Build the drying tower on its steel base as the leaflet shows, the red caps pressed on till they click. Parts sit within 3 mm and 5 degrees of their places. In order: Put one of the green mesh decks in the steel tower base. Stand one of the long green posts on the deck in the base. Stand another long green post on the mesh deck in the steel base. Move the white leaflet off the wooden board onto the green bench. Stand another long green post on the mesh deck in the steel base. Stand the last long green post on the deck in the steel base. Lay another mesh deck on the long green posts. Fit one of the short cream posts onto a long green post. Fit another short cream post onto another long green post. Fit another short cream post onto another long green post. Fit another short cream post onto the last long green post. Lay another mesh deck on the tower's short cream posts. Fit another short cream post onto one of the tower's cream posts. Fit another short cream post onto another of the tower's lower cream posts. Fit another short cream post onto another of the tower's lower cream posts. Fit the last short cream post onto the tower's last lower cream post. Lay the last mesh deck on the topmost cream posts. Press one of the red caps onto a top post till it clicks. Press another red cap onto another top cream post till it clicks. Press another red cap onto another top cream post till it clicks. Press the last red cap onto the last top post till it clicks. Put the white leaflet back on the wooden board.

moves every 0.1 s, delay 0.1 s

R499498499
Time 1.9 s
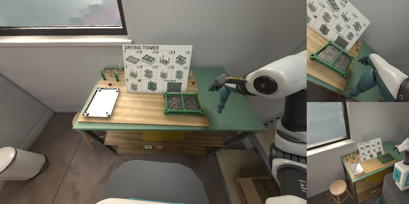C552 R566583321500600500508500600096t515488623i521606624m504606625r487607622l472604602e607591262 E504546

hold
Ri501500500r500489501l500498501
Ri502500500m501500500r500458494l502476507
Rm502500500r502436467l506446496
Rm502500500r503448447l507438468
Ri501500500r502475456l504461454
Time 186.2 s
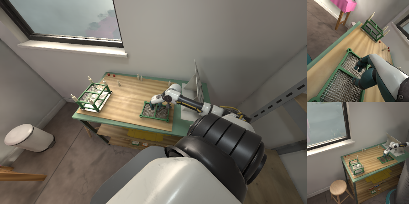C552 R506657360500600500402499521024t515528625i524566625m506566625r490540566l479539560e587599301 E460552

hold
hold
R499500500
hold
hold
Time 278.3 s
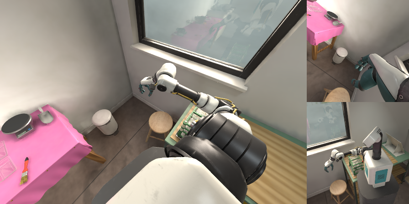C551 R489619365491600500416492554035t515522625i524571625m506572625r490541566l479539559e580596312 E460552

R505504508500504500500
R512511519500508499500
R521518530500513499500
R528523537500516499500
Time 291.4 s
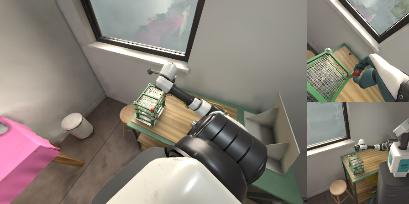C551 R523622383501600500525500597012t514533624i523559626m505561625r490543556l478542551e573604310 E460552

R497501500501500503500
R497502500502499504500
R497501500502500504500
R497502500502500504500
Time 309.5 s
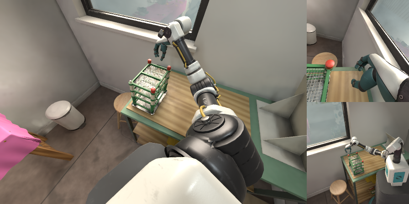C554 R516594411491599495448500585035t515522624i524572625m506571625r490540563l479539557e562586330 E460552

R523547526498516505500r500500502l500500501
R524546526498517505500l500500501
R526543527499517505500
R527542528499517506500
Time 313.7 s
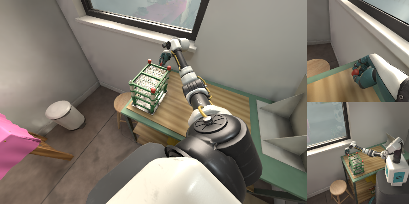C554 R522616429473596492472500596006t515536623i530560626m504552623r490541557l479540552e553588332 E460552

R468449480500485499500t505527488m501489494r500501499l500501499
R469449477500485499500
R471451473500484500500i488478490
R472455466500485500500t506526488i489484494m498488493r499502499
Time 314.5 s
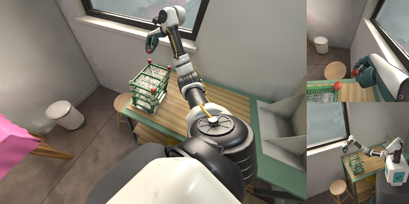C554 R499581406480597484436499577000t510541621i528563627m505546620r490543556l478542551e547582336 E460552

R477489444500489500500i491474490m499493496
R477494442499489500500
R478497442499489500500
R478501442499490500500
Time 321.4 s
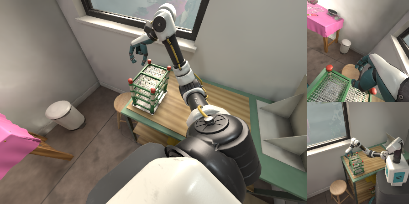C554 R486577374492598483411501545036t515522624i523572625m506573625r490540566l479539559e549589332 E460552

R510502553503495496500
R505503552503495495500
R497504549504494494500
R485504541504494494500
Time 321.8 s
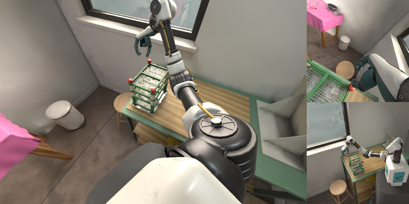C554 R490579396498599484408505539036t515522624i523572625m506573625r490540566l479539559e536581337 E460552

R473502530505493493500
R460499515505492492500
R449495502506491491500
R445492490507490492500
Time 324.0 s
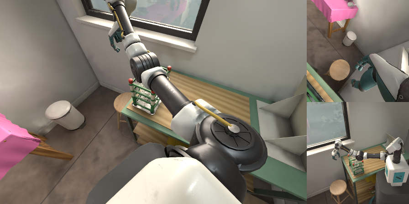C554 R458577402520598499404520519036t515522624i523572625m506573625r490540566l479539559e495559334 E460552

R500475497e502472497
R501473497e502468497
R500474498e502468497
R500478498e502472498
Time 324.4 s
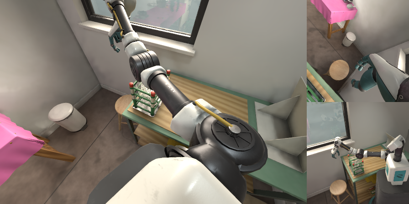C553 R457575403520598499404520519036t515522624i523572625m506573625r490540566l479539559e494557335 E460552

R499481498e502475497
R500480498e502475498
R500479498e502474498
R500481498e502476498
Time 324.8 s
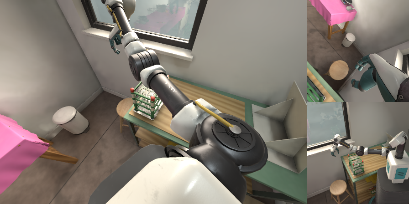C553 R455575405520598499404520519036t515522624i523572625m506573625r490540566l479539559e493554335 E460552

R500481498e502475498
R500478498e501473498
R500479498e501474499
R500481498e501477499
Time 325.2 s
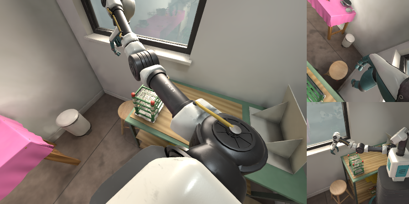C552 R454576406520598499404520519036t515522624i523572625m506573625r490540566l479539559e492553336 E460552

R500483498e501479499
R500481498e501478499
R500482498e501479499
R500483497e501480500
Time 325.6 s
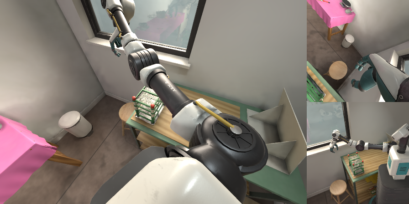C552 R454576407520598499404520519036t515522624i523572625m506573625r490540566l479539559e492551336 E460552

R500485497e501482500
R500487498
R500495498
hold
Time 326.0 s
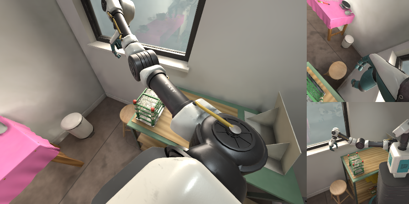C551 R453578408520598499404520519036t515522624i523572625m506573625r490540566l479539559e492553336 E460551

hold
hold
R500496497
hold
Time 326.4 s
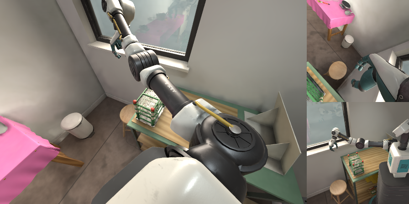C552 R453578408520598499404520519036t515522624i523572625m506573625r490540566l479539559e492553336 E460552

B496498496
B489494487
B480490475
B471486464
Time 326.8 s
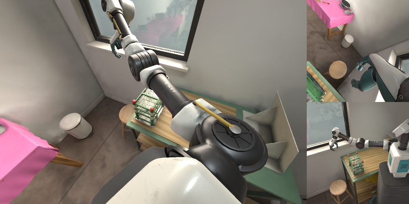C552 R454578407520598499404520518036t515522624i523572625m506573625r490540566l479539559e494553336 E460552

B463482456
B458479450
B455478445
B453478443
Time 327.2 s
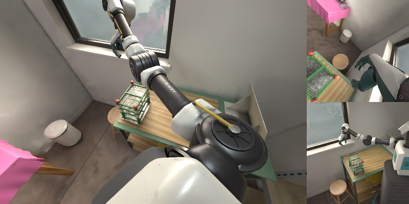C552 R454578407520598499404519519036t515522624i523572625m506573625r490540566l479539559e493554336 E460552

B454479445
B458480449
B463482454
B470485462
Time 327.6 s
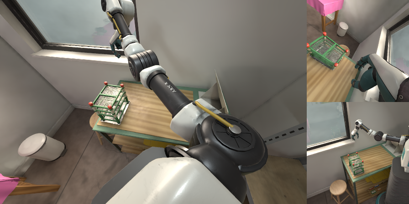C551 R453578407520598499404519519036t515522624i523572625m506573625r490540566l479539559e491553336 E460552

B477488471
B486493483
B494497493
B496496494
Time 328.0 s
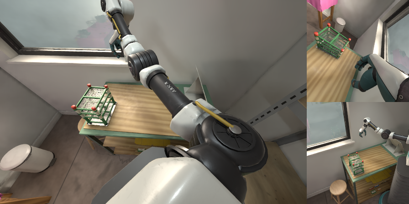C551 R452577408519598499404519519036t515522624i523572625m506573625r490540566l479539559e489552337 E460552

B493490487
B487484477
B482479469
B476474462
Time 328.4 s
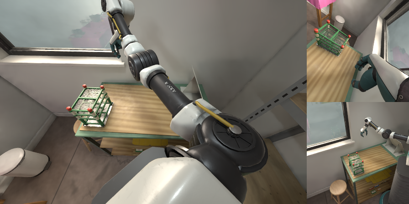C552 R454578408521598499404520518036t515522624i523572625m506573625r490540566l479539559e495552336 E460552

B473470457
B471467452
B470467450
B470467451
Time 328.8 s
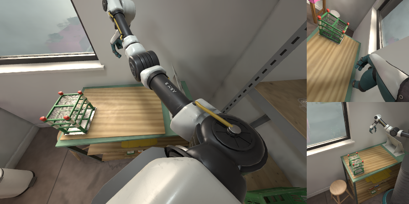C552 R454578408520598499404519519036t515522624i523572625m506573625r490540566l479539559e492553336 E460552

B470467452
B473469455
B476474460
B480478467
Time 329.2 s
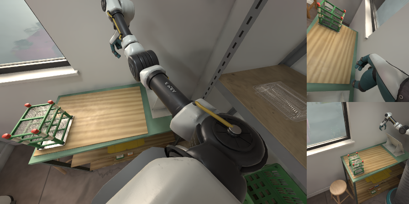C552 R453578407520598499404519519036t515522624i523572625m506573625r490540566l479539559e491552336 E460552

B485482474
B490488483
B495495492
hold
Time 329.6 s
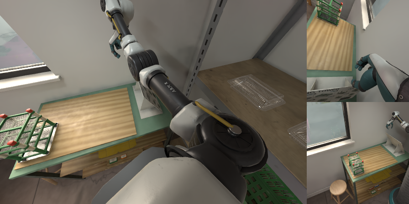C551 R452578407519598499404519519036t515522624i523572625m506573625r490540566l479539559e490552336 E460552

hold
hold
hold
hold
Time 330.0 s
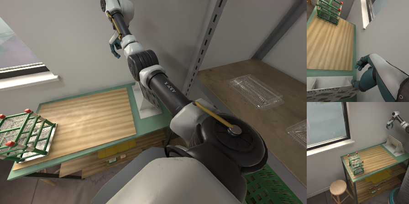C551 R453578407520598499404520518036t515522624i523572625m506573625r490540566l479539559e492552336 E460552

hold
hold
hold
R504506497500497499500
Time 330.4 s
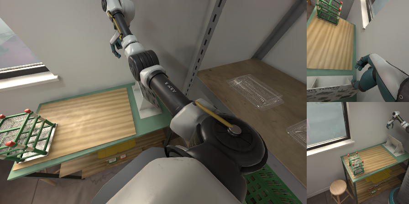C552 R453578408520598499404519519036t515522624i523572625m506573625r490540566l479539559e492552336 E460552

R510515498500493499500
R518527498499489498500
R522535498499486497500
R523541496500484497500
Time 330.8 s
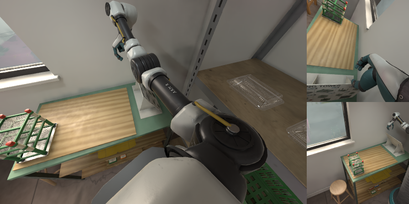C551 R457584408521598500403521510036t515522624i523572625m506573625r490540566l479539559e494557337 E460552

R520543495500483497500
R517543495500484497500
R514540495500485497500
R510534496500489497500
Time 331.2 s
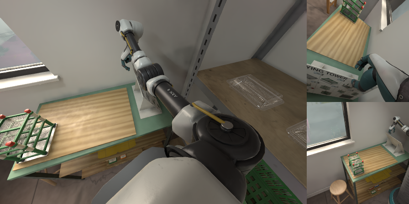C552 R465601407525597505404525488036t515522624i523572625m506573625r490540566l479539559e498567337 E460552

R506524497500493498500
R502512497
hold
hold
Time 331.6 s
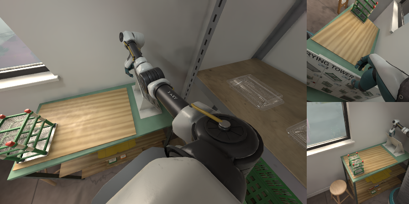C552 R468613407527596508407528477036t515522624i523572625m506573625r490540566l479539559e499571337 E460552

hold
hold
R502505500
R505512501
R507517501
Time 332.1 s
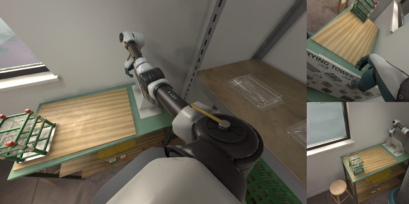C551 R468614407527596508407528477036t515522624i523572625m506573625r490540566l479539559e499571337 E460552

R506518501500500501500
R505517499
R504514499
R503507498
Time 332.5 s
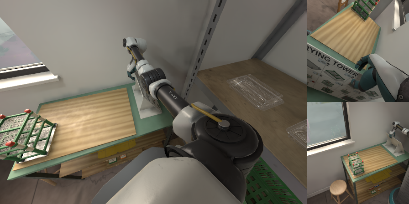C552 R471621408526596508407527477036t515522624i523572625m506573625r490540566l479539559e501572337 E460552

hold
R500498497
R500498497t500504501i500495500m500495500
hold
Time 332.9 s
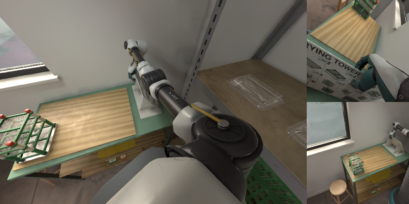C552 R471624408526596508407527477036t515522624i523572625m506573625r490540566l479539559e501573337 E460552

Rt500504500i500495500m500495500
Rt500506500i500495500m500494500
Rt500506500i500495500m500495500
Ri500495500m500494500
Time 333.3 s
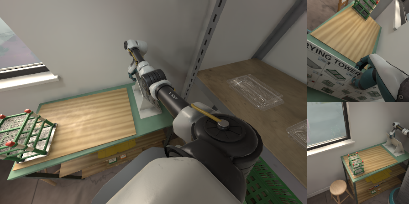C552 R471624408526596508407527477025t515526625i523567626m506567626r490540566l479539559e501573337 E460552

Rt500505500i500494500m500494500
Rt500505500i500495500m500494500
Rt500506500i500494500m500494500
Rt499506500i500494500m500494500
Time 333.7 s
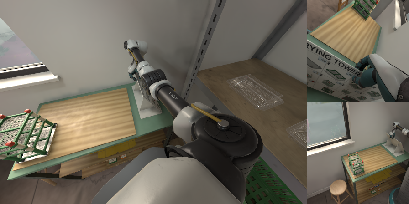C551 R471624408526596508407527477012t516533625i524560626m506559626r490540566l479539559e501573337 E460552

Rt499506500i500494500m500494500
Rt500506500i500494500m500495500
Rt501506498i499497499m500496498
Rt502519492i498491496m499491494r500501498l500500498
